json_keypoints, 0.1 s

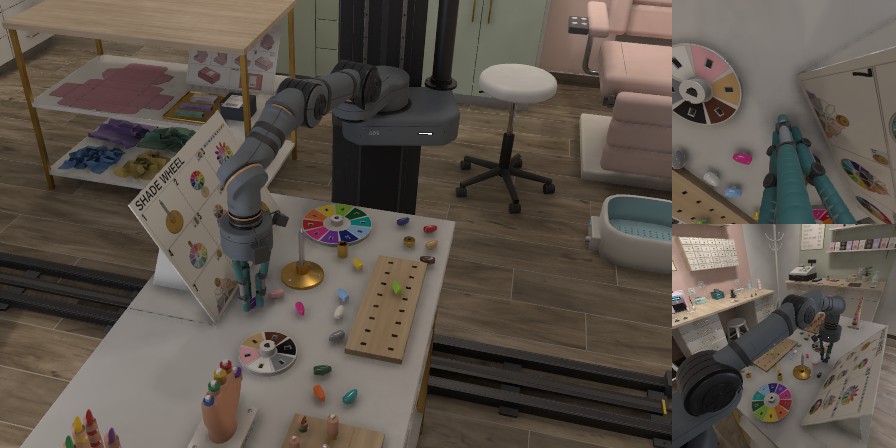R 658 -296 28, 0 0 -100, -2 -100 0, 18. Base. Camera 1769 -139 985, -82 1 -57, 1 100 1
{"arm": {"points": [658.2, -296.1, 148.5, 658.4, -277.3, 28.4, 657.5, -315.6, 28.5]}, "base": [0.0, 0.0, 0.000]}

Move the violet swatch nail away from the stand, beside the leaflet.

{"arm": {"points": [658.3, -296.1, 143.3, 658.2, -286.4, 23.3, 657.7, -306.4, 23.4]}, "base": [0.0, -0.2, 0.000]}
